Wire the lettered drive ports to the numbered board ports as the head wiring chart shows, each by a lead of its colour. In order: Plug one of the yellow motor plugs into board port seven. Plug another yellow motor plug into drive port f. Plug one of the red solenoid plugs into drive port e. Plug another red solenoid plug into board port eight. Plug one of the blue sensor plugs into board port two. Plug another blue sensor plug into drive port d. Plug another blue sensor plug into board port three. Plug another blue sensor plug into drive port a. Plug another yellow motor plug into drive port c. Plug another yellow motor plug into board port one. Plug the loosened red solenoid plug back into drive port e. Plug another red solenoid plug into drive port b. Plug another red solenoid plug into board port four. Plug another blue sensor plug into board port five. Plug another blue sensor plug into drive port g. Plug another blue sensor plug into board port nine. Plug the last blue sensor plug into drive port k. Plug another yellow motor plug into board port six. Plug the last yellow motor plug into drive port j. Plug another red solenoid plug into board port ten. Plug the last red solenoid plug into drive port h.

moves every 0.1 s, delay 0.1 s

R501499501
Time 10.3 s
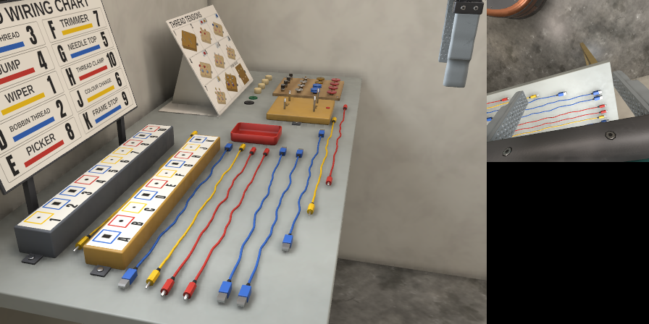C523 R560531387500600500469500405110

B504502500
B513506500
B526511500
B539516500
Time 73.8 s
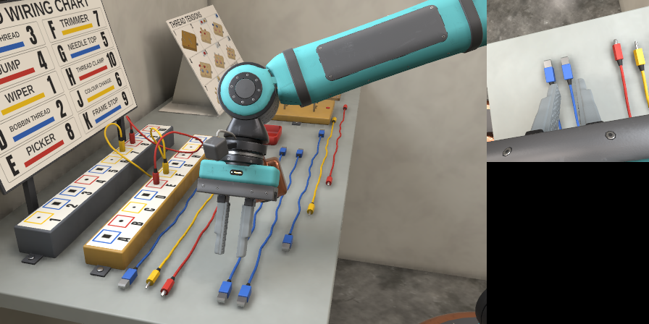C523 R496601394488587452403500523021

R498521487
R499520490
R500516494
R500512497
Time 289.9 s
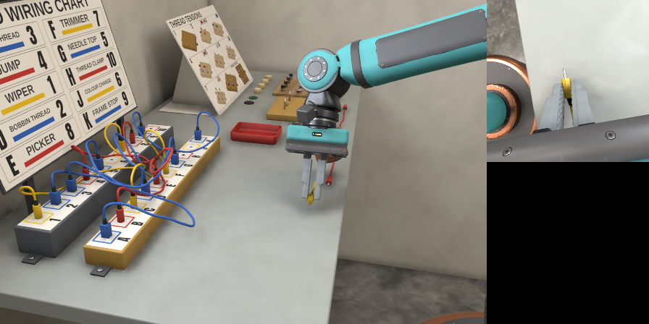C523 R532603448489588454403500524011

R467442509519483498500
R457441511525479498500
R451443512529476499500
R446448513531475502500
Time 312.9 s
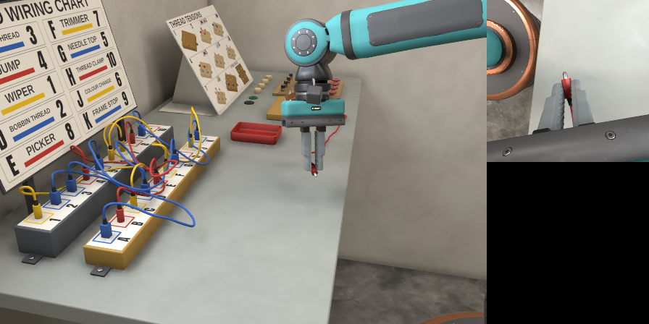C523 R533595457505597476402500483011

R466483446516471507500
R467478449514474507500
R468472457512478508500
R470462486510482508500
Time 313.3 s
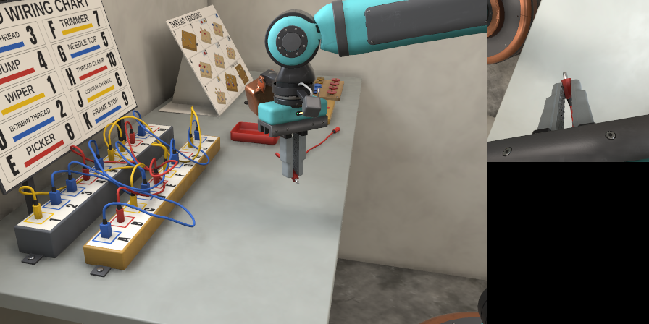C523 R522588440503600496412501452011

R472453518510484508500
R473451547511484510500
R473454562513482512500
R471461570514481514500
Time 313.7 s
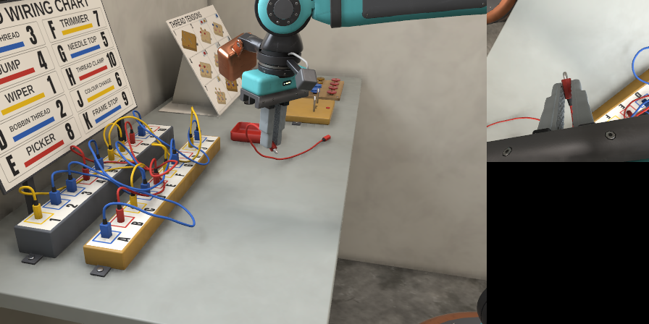C523 R512574446493599508424500435011

R469467574515481516500
R467474576515481518500
R465479577514481519500
R463485576514481521500
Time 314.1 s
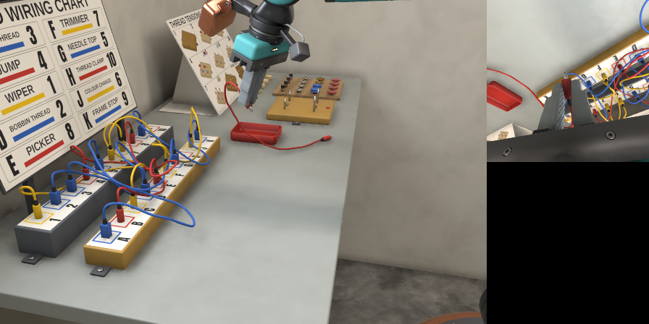C523 R500563473469593521443499418011

R459491575513481522500
R455498572512482523500
R452504568510483523500
R448512563509485523500
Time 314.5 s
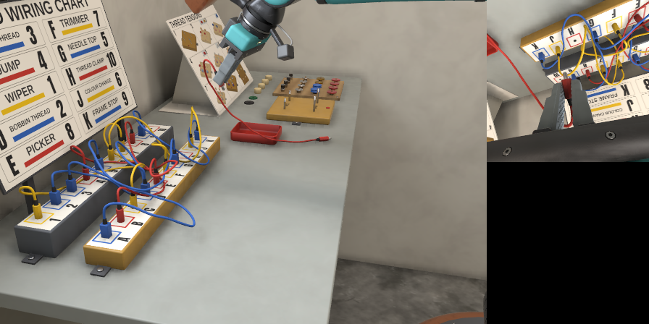C523 R485561497443579522463500407011

R445518558508486522500
R443526552506488521500
R442533545505490520500
R444540538504492517500
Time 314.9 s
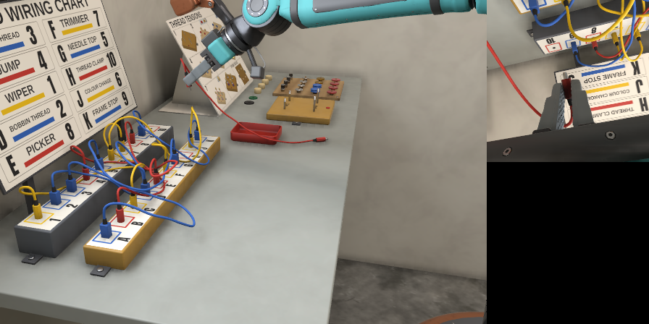C523 R466569515423562517478500402011

R447544530503494514500
R456545523502496511500
R465542516501498508500
R476535509
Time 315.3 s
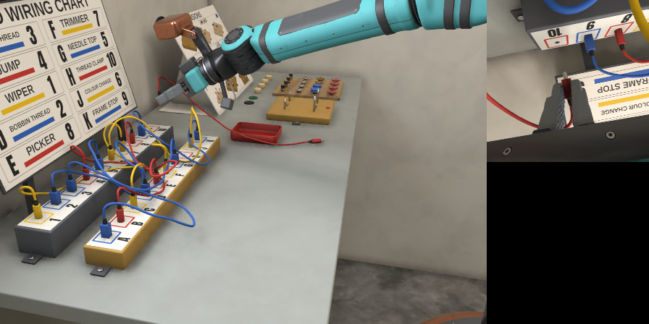C523 R450584524414550514484500401011

R485527504
R492517501
hold
hold
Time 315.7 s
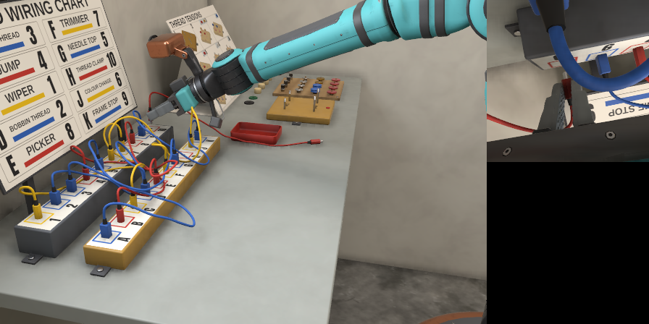C523 R446591525414549514484500401011

hold
hold
hold
R501501499
R501503499500499501500
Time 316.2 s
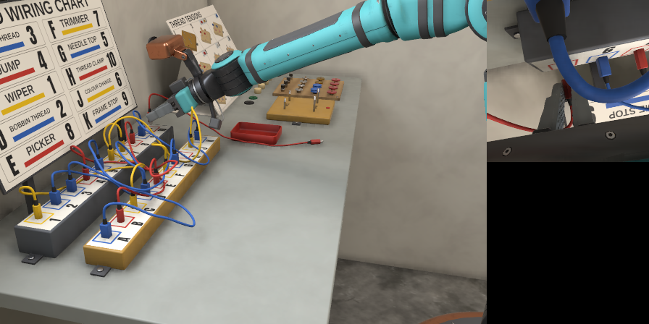C523 R446591525414549514484500401011

R501505499
R500506499
R500506499
R500506499
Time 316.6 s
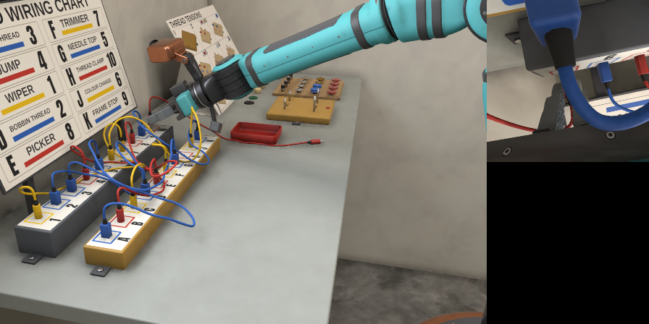C523 R445594525413548513485500401011

R501507500
R501508500
R501510500
R500511500
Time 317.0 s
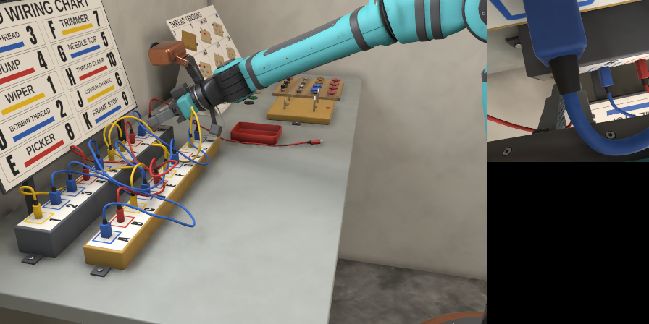C523 R446595525412547513485500401011

hold
hold
R501502500
R501498500
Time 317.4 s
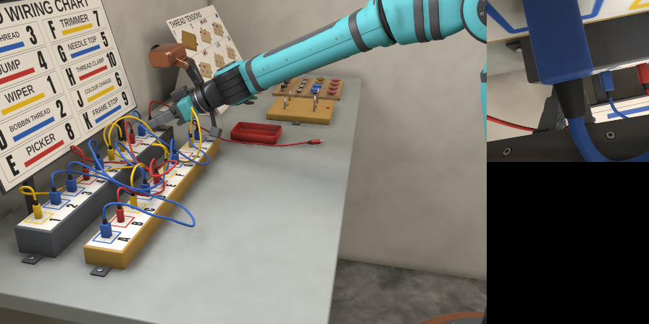C523 R445596525413547513485500401011

R501497500
hold
hold
hold
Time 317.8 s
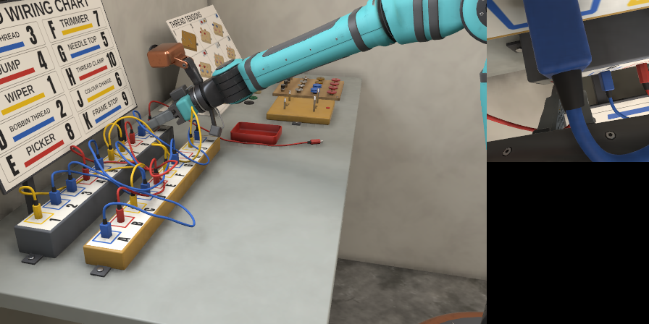C523 R445596525413548513485500401011

R501497500501501500517
hold
hold
R501499499500500500500
R502498499
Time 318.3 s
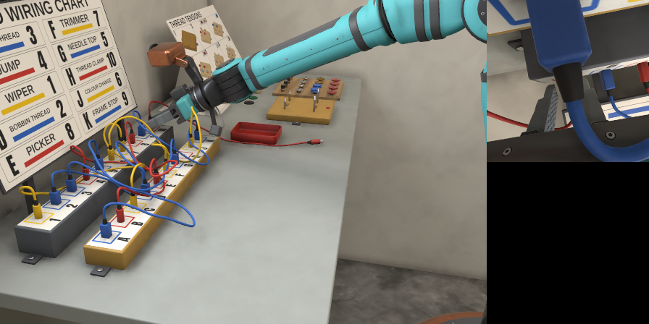C523 R446595525413548514485500401028

R509493498
R518486496
R530477495
R540469493500499499500
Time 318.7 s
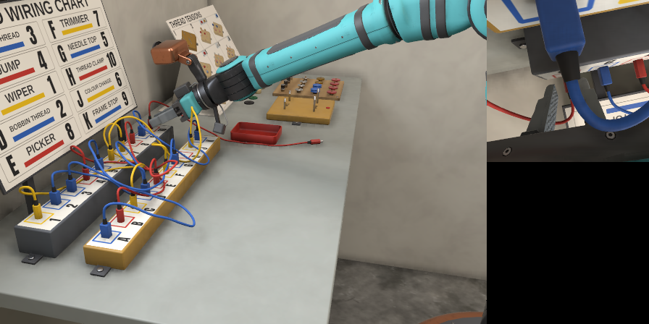C523 R450592524413548513485500401028

R550462494500498496500
R559457494499495492500
R566456495499492485500
R570458498499488478500
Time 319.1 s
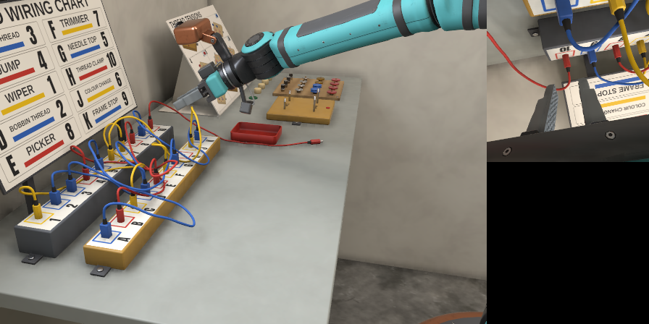C523 R468579522416554509490500401028

R573466501499486470500
R574475503500485464500
R572487505502485460500
R569496506504485458500
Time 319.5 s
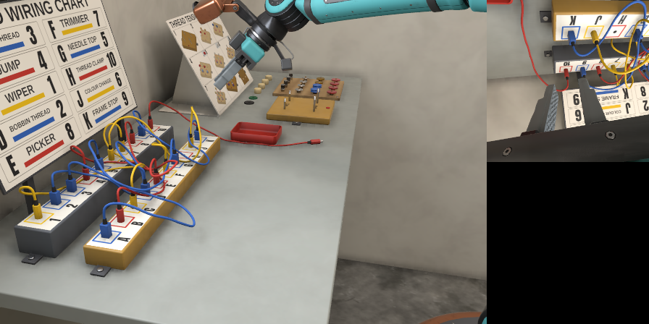C523 R489570522437577497505500400028

R565506507506485458500
R562514507507486458500
R559523507509487459500
R558529507511487459500
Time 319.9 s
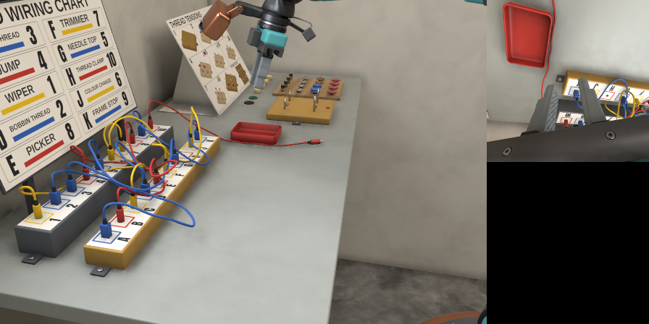C523 R513574524485599497524500403028

R556535507512487460500
R554540507513488461500
R549542508513489466500
R542541507512491471500
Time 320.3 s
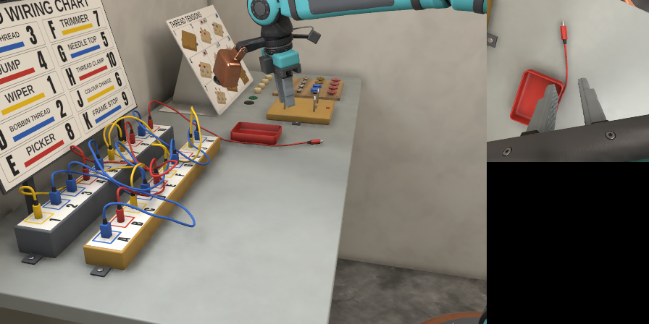C523 R532587527528595511537500407028

R532535506508493480500
R523527505505496487500
R513517503
hold
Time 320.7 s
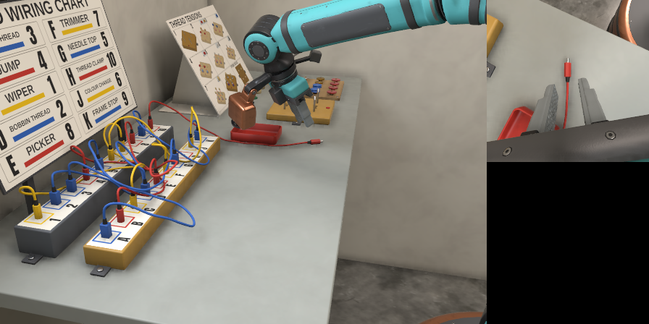C523 R540597529544587520542499409028

hold
hold
hold
R505504501501500500497
R509510503
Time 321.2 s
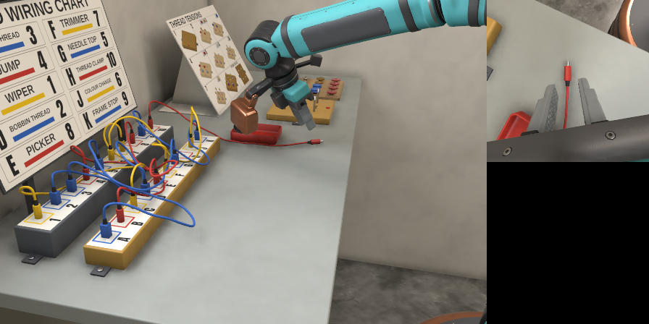C523 R541598529545587520542499409028

R513517505
R513520506
R512521505
R509520504
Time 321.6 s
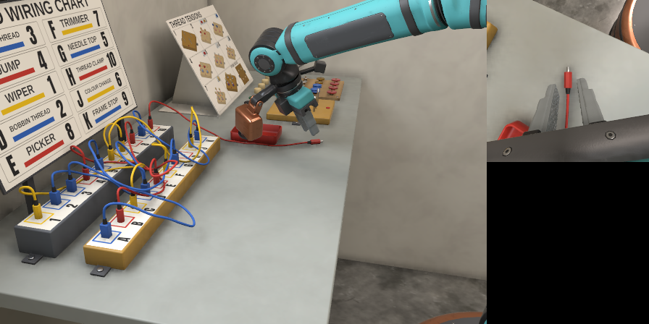C523 R545604531545587521542500409025

R506516501
R503512500
R501507499
hold
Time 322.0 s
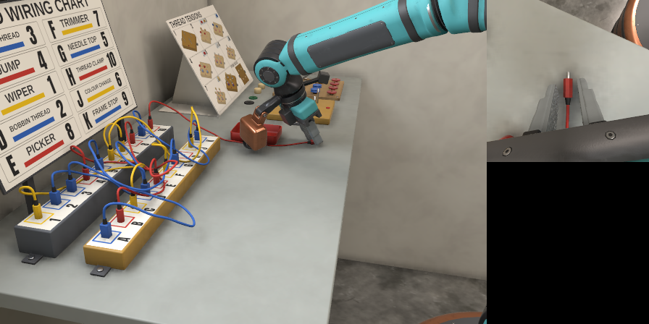C523 R547610532545587521542500409025

hold
R500500499500500500475
hold
hold
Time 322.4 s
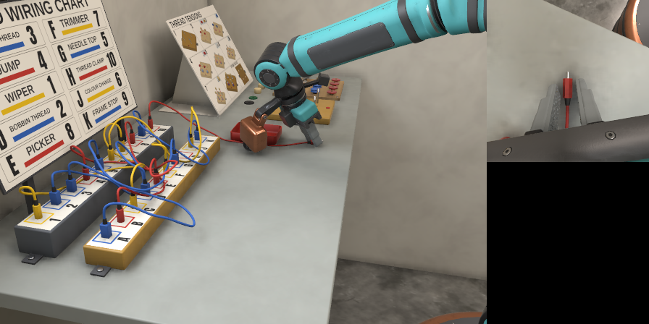C523 R547610532546586521542500409011

hold
R501500499
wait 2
R500490499499500501500
R498480497499501503500
R489468490496503508500
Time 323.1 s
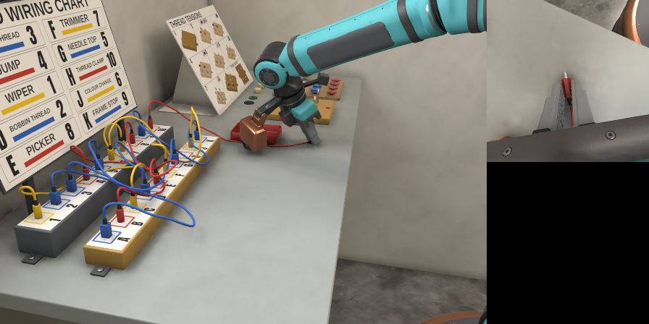C523 R546608532545587520542500409011

R479462481494505515500
R466461470490507524500
R457463462488508531500
R452466457487509536500
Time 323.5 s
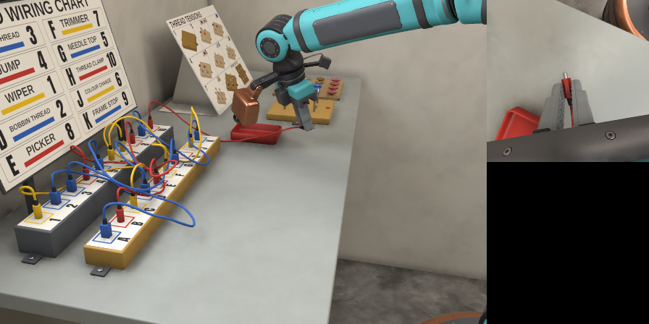C523 R537596524524596510536501407011

R449470454487509539500
R447475454487510540500
R445479455488510541500
R442484458489511541500
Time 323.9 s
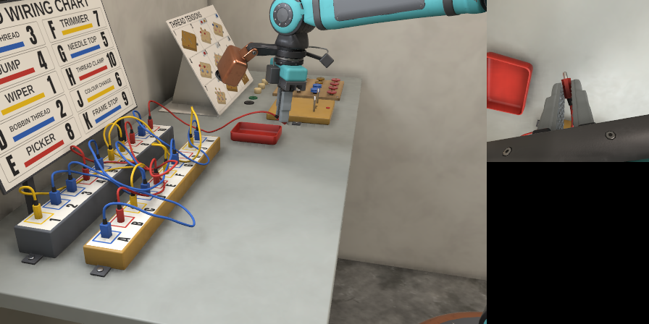C523 R521588511486599497526501404011

R439489460491511541500
R435494464493512541500
R432499469494513540500
R433505477496513537500
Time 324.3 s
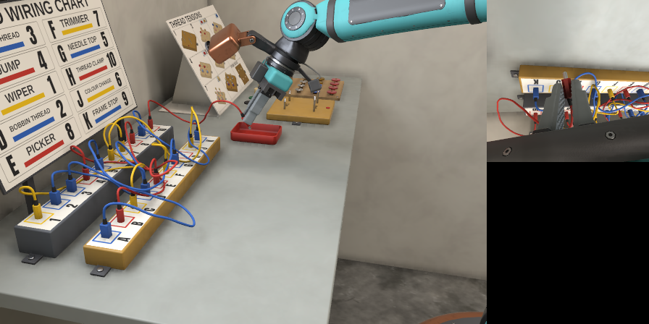C523 R497585497438578494512501401011

R436511485498512532500
R443516492499511525500
R450520497500509519500
R461521501500507513500
